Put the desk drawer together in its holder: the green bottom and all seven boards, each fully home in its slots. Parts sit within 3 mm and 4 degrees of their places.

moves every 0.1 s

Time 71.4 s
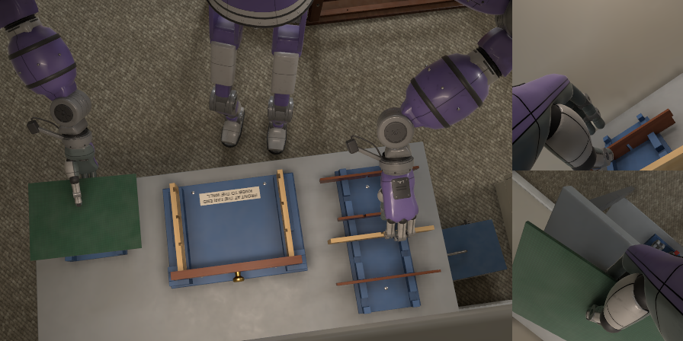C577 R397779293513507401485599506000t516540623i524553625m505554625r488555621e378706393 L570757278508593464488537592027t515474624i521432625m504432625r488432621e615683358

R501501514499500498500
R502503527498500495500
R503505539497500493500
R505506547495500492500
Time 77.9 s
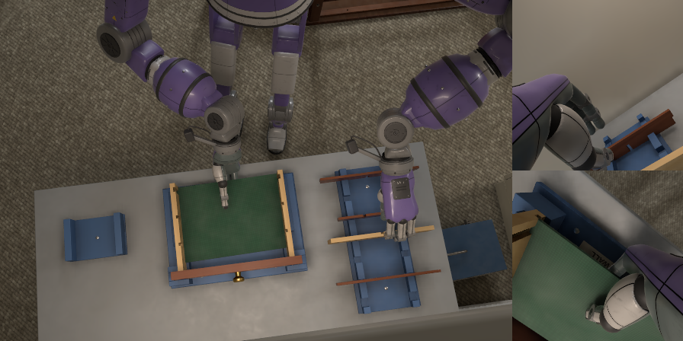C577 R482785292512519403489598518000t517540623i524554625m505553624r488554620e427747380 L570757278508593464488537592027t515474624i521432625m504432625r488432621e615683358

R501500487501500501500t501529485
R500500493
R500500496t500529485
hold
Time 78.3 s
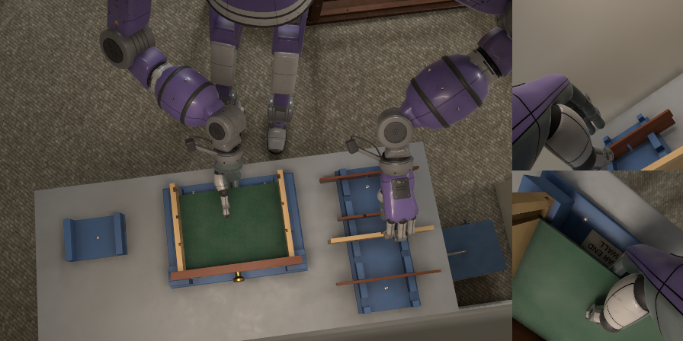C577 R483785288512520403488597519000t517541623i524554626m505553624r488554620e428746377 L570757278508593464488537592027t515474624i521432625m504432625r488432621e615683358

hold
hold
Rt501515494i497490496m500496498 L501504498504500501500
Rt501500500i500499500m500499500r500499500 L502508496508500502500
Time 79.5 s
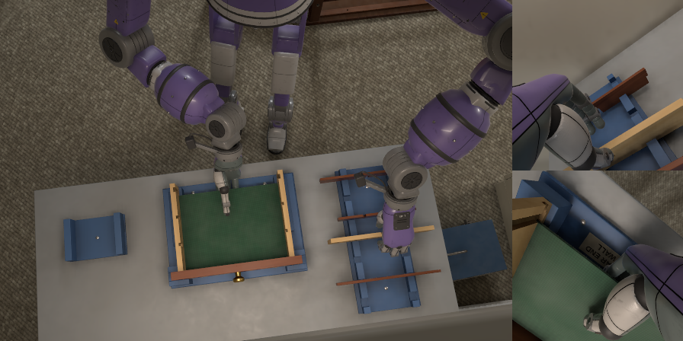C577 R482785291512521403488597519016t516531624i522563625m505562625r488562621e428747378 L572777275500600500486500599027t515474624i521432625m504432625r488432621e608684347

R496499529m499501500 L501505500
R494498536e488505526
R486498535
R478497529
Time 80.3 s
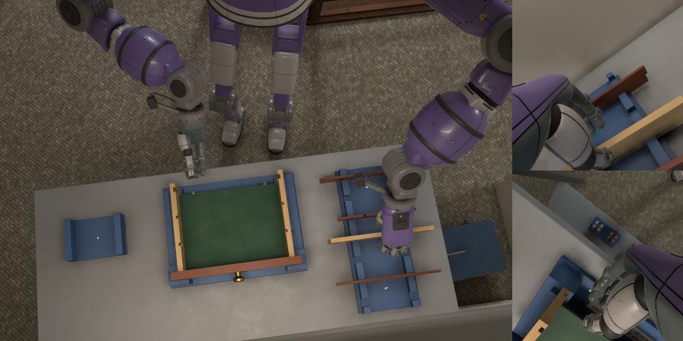C577 R459781311512521403488597519016t515531625i522562625m504562625r488563622e405741397 L572777275500600500486500599027t515474624i521432625m504432625r488432621e607685346

R451492505
R449491501
R451492496
R451491492
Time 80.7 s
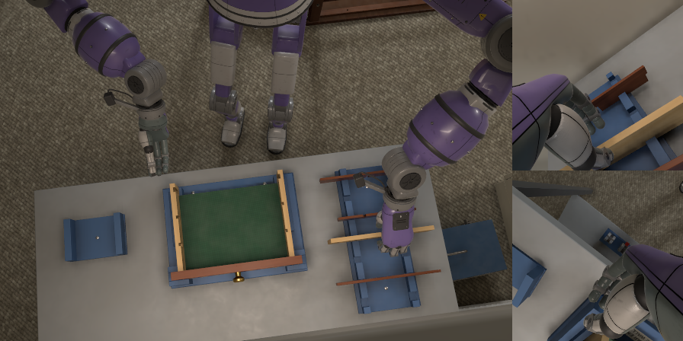C577 R437778311512520403488597519016t515531625i522562625m504562625r488563622e389727402 L572777275500600500486500599027t515474624i521432625m504432625r488432621e607685346

R451490491
R450490492
R449490491
R451491491
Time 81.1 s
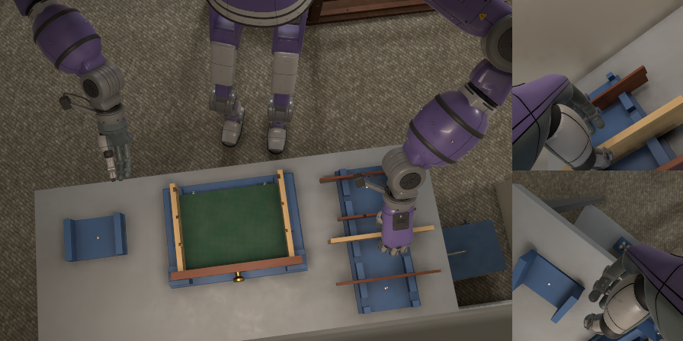C577 R415773307512520403488597519016t515531625i522562625m504562625r488563622e379712405 L572777275500600500486500599027t515474624i521432625m504432625r488432621e607685346

R453491492
R458492493
R469494495
R480496497
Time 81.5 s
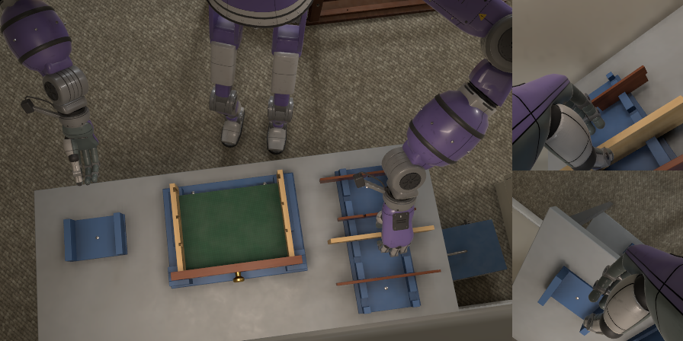C577 R399770304512520403488597519016t515531625i522562625m504562625r488563622e375702406 L572777275500600500486500599027t515474624i521432625m504432625r488432621e607685346

R490498498
hold
hold
L500504500
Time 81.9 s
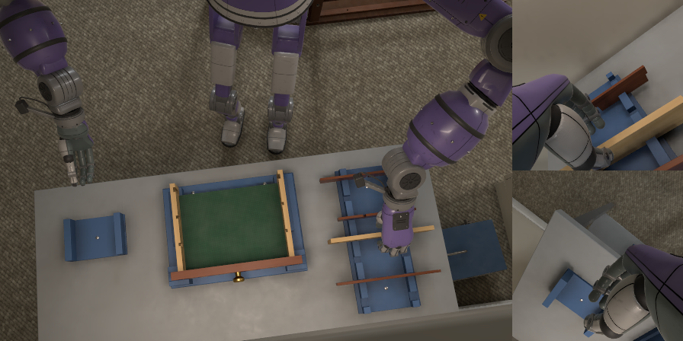C577 R397770304512520403488597519016t515531625i522562625m504562625r488563622e375701406 L572778275500600500486500599027t515474624i521432625m504432625r488432621e607685346

L500508500
R500500500 L500514500
L500518500
L500515500
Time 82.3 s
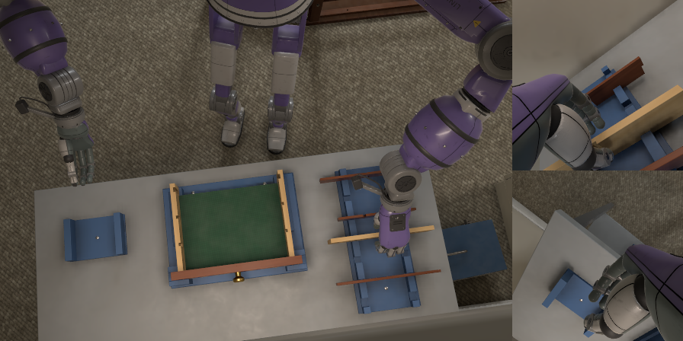C577 R397770304512521403488597519016t515531625i522562625m504562625r488563622e375701406 L572784275500600500486500599027t515474624i521432625m504432625r488432621e606688345

L501510500
L500505500
L500502500
hold
hold
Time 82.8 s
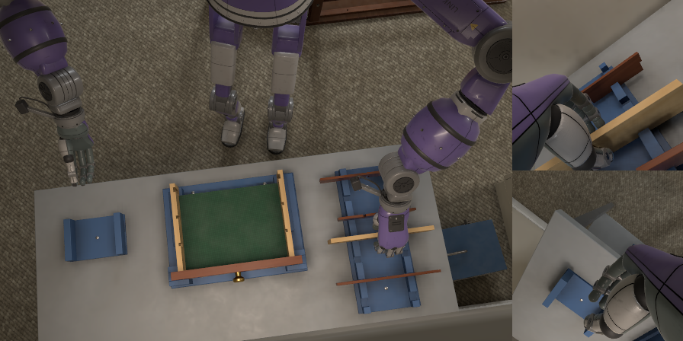C577 R397770304512520403488597519016t515531625i522562625m504562625r488563622e375701406 L572786275500600500486500599027t515474624i521432625m504432625r488432621e605689344

Lt500497500i500503500m500503500r500502500
Lt500495500i500505500m500505500r500504500
Lt500495500i500505500m500505500r500504500
Lt500496500i500505500m500505500r500504500
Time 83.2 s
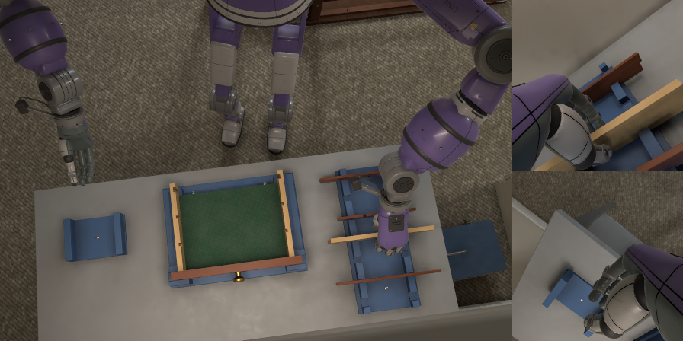C577 R397770304512520403488597519016t515531625i522562625m504562625r488563622e375701406 L572786275500600500486500599017t515469624i521437625m504437626r488436621e605689344

Lt500496500i500505500m500505500r500504500
Lt500496500i500505500m500506500r500504500
Lt500496500i500505500m500506500r500505500
Lt500496500i500506500m500506500r500505500
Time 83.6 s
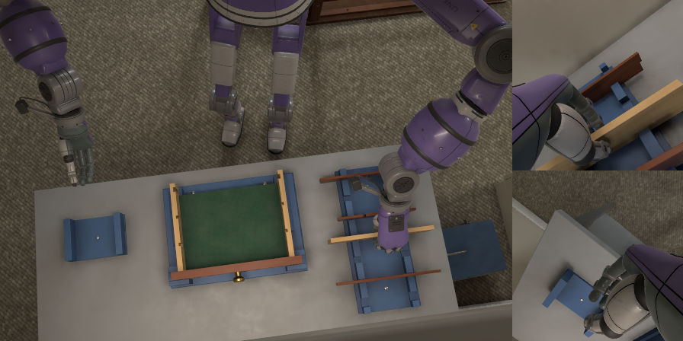C577 R397770304512520403488597519016t515531625i522562625m504562625r488563622e375701406 L572786275500600500486500599008t515466625i521443626m504443626r488441621e605689344

Lt500500499i500506500m500500499r500505500
Lt501492497i500504498m500503498r500507500
Lt502478492i500509495m500506497
Lt504467486i499515492m500509496r501504498
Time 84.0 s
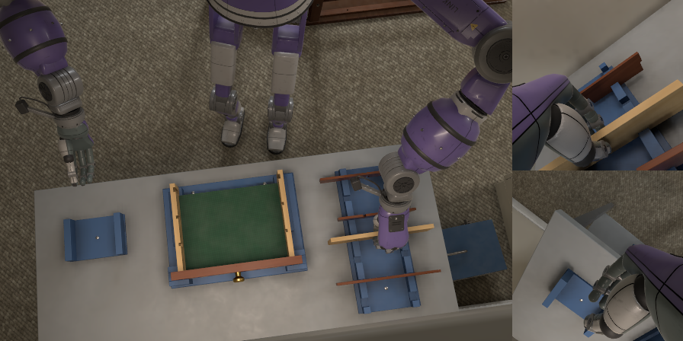C577 R397770304512520403488597519016t515531625i522562625m504562625r488563622e375701406 L572786275500600500486500599006t515466624i521445625m504445625r487446623e605689344

Lt504466484i499517492m501509495r501506497
Lm501510495r501507497
Lr501506497
hold
hold
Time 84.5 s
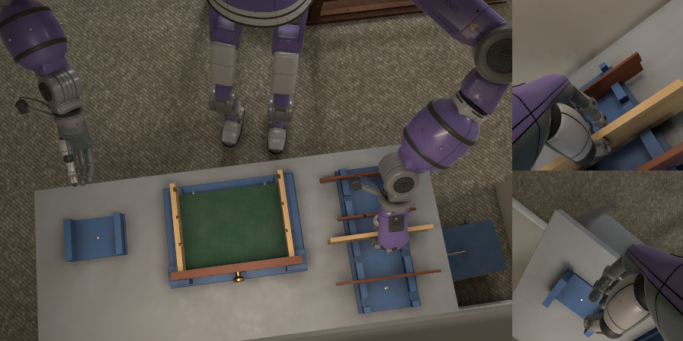C577 R397770304512520403488597519016t515531625i522562625m504562625r488563622e375701406 L572786275500600500486500599004t516465624i526446625m504446625r488446622e605689344

Lt504467484
Lt503467484
hold
Lt502466484
Lt501466484
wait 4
L500497500
L500493500
L500484500
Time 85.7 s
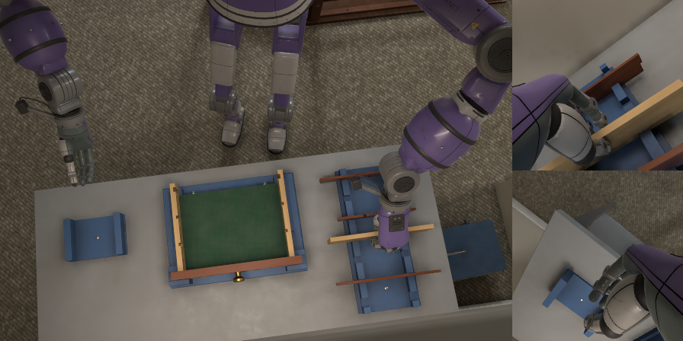C577 R397770304512520403488597519016t515531625i522562625m504562625r488563622e375701406 L572785275500600500486500599004t516465624i526446625m504446625r488446622e605689345

L500476500
L500467500
L500460500
L500457500
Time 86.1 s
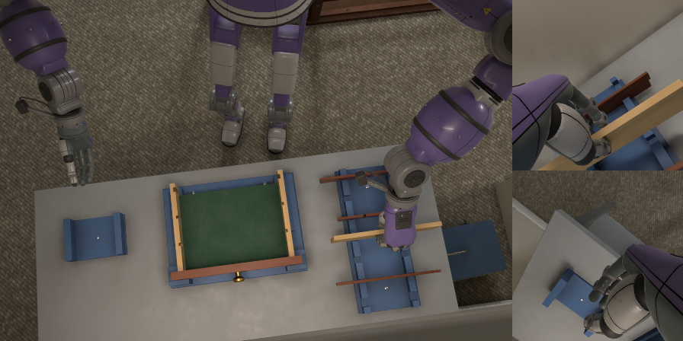C577 R397770304512520403488597519016t515531625i522562625m504562625r488563622e375701406 L572770275500600500486500599004t516465624i526446625m504446625r488446622e610683349

L500458500e509485512
L500467500e506489509
L499479500e503493505
L500489499
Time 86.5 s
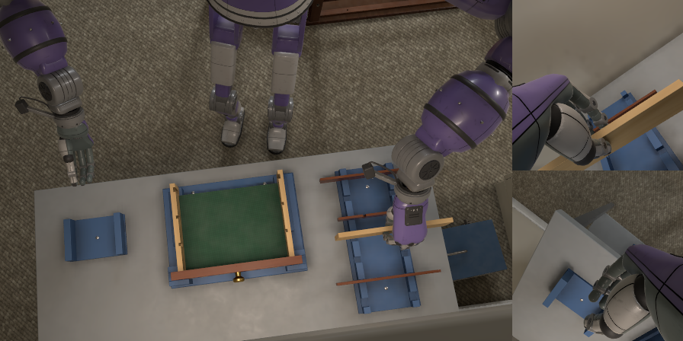C577 R397770304512520403488597519016t515531625i522562625m504562625r488563622e375701406 L572756275500600500486500599004t516465624i526446625m504446625r488446622e612678354

hold
hold
hold
L497500501499503500500
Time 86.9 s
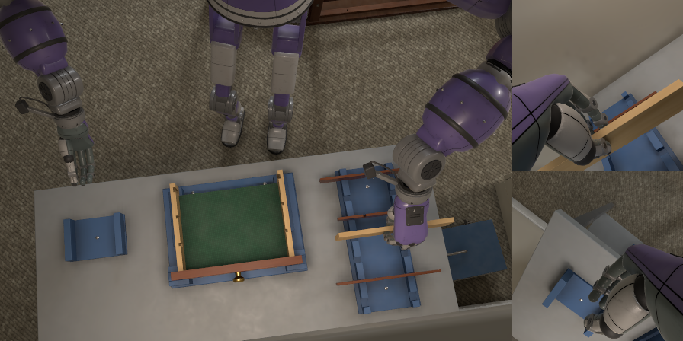C577 R397770304512520403488597519016t515531625i522562625m504562625r488563622e375701406 L572755275500600500487500599004t516465624i526446625m504446625r488446622e613678354

L494500502498508500500
L489500505497515501500
L484500507497520501500
L480501508497524501500
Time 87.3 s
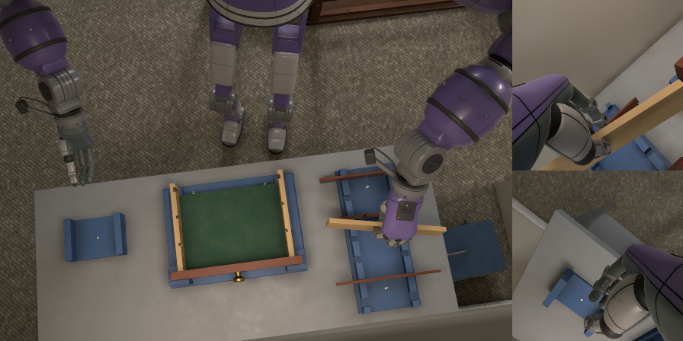C577 R397770304512520403488597519016t515531625i522562625m504562625r488563622e375701406 L566755277499600495512505599004t516465624i526446625m504446625r488446622e614679356

L477501509496527502500
L476501509496527502500
L476501509497527502500
L475500509498528501500
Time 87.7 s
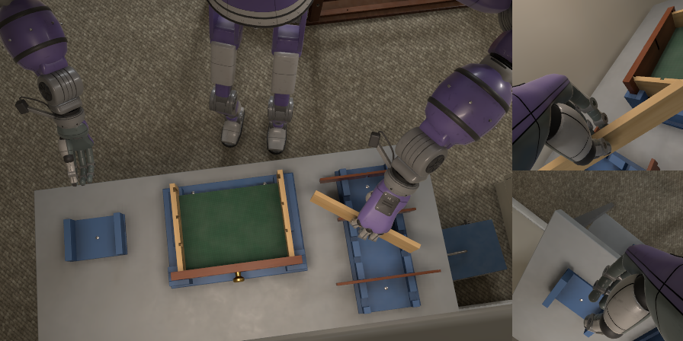C577 R397770304512520403488597519016t515531625i522562625m504562625r488563622e375701406 L555756281494599492551510585004t516465624i526446625m504446625r488446622e614679357

L475499509498528501500e496501493
L474499509498528500500
L473499509500528498500
L470498509502528496500
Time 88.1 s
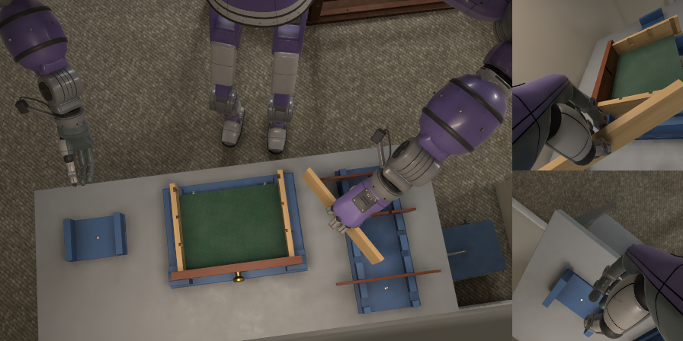C577 R397770304512520403488597519016t515531625i522562625m504562625r488563622e375701406 L545756284492599493579510561004t516465624i526446625m504446625r488446622e611679352

L469498510503528495500
L469498511503528494500
L469498511502528494500
L469499511502527493500e475497472
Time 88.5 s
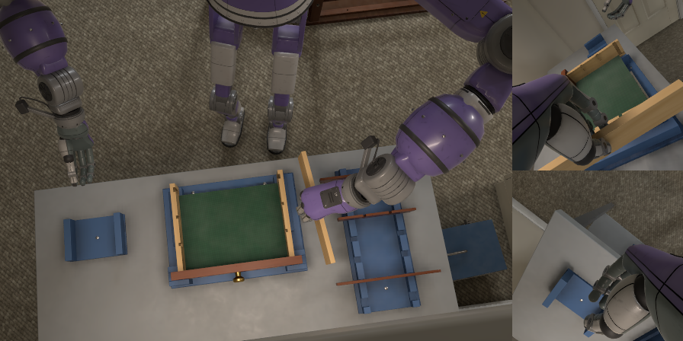C577 R397770304512521403488597519016t515531625i522562625m504562625r488563622e375701406 L530755289500600499598500518004t516465624i526446625m504446625r488446622e604680341

L469500510501527493500e472495471
L468500510499527492500
L469502511499527492500
L469501511499527492500
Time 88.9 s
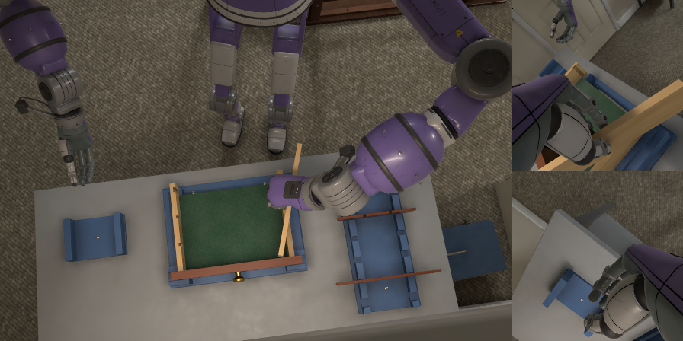C577 R397770304512520403488597519016t515531625i522562625m504562625r488563622e374701406 L516755294512599496596488477004t516465624i526446625m504446625r488446622e591678329

L470503512499527493500
L471503511498527495500e464499481
L472504511498527496500
L472504511498527497500
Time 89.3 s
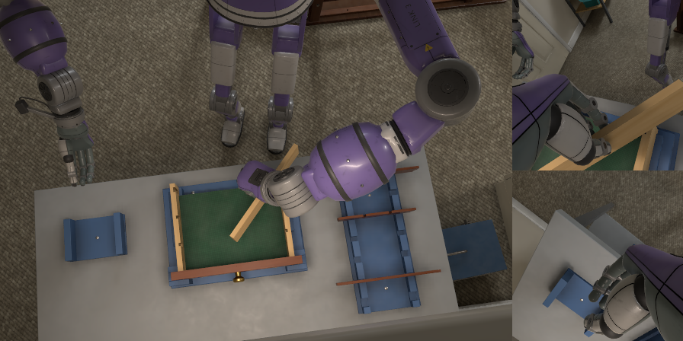C577 R397770304512520403488597519016t515531625i522562625m504562625r488563622e375701406 L504757298516598487578480440004t516465624i526446625m504446625r488446622e575678320

L473505511499528498500
L473504510499528499500e465504490
L474505510499528499500e464503492
L476505510498527499500e466504494
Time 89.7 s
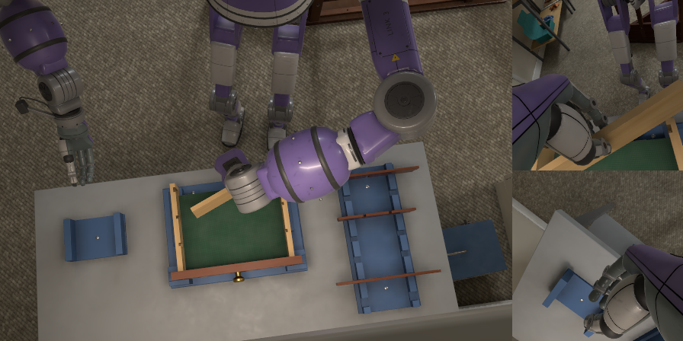C577 R397770304512520403488597519016t515531625i522562625m504562625r488563622e375701406 L492759302511597480545477414004t516465624i526446625m504446625r488446622e559681316

L479504509499525500500e470505496
L483503507500522500500e474504498
L488502504500518500500
L494501502500512500500
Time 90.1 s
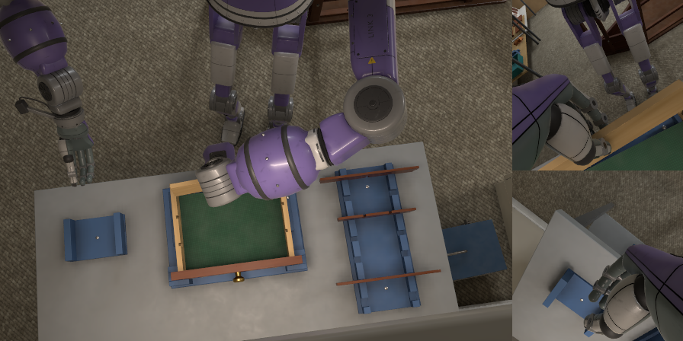C577 R397770304512520403488597519016t515531625i522562625m504562625r488563622e375701406 L485760305504597477517477404004t516465624i526446625m504446625r488446622e548682314

L498501501501506500500
L499500500500503500500
hold
hold
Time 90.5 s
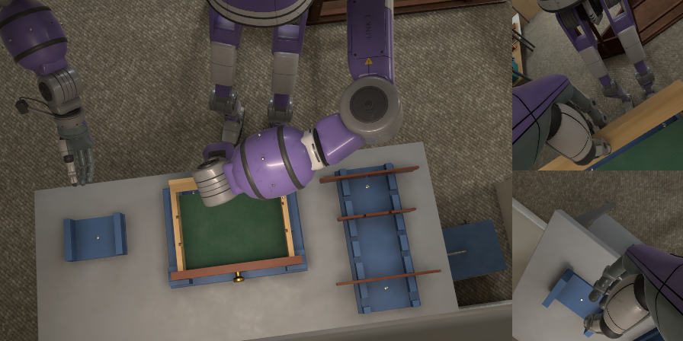C577 R397770304512520403488597519016t515531625i522562625m504562625r488563622e375701406 L485761305503597477513477403004t516465624i526446625m504446625r488446622e547683314

L500501501
L501503502499500500500
L501503501
L500502500
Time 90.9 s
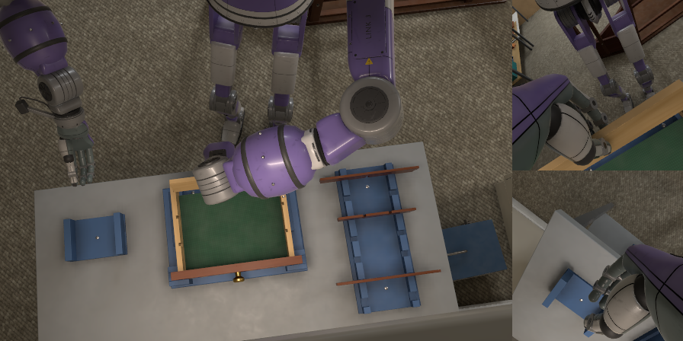C577 R397770304512520403488597519016t515531625i522562625m504562625r488563622e375701406 L485762305503597477512476404004t516465624i526446625m504446625r488446622e547683314

hold
L500501500
L500501501
L500501501
